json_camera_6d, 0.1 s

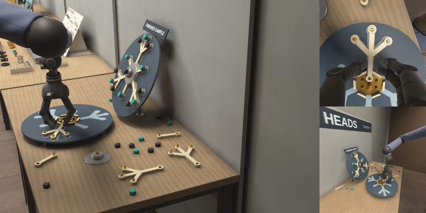R -418 64 1817, 2 93 37, -99 -2 13, 30, tips 0 -27 176, 15 25 178, -15 25 178. Base. Camera 822, -2 -92 -39
{"arm": {"position": [-0.418, 0.064, 1.817], "rotation": [-0.125, 0.369, -0.921, -0.992, -0.024, 0.125], "gripper": 0.030, "thumb": [0.000, -0.027, 0.176], "index": [0.015, 0.025, 0.178], "middle": [-0.015, 0.025, 0.178]}, "base": [0.000, 0.000, 0.000]}

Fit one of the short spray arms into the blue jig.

{"arm": {"position": [-0.417, 0.060, 1.815], "rotation": [-0.125, 0.370, -0.921, -0.992, -0.024, 0.125], "gripper": 0.031, "thumb": [0.000, -0.028, 0.176], "index": [0.015, 0.026, 0.178], "middle": [-0.015, 0.027, 0.178]}, "base": [0.000, 0.000, 0.000]}
